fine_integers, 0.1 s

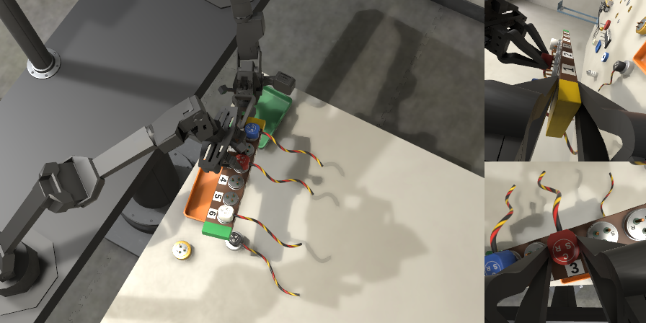R 421 -12 1034, 42 1 -91, 24 -97 10, 27. L 369 75 982, 47 -88 11, 3 -11 -99, 18. Camera 833 -439 2690, -23 24 -94, 84 54 -7
42144,-1156,103419,29997,3973,6605,2744,36891,7450,98221,-4829,18257,-20590,1815

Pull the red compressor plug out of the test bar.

42144,-1158,103419,30008,3995,6614,1719,36945,7245,97830,-4847,17850,-20959,745
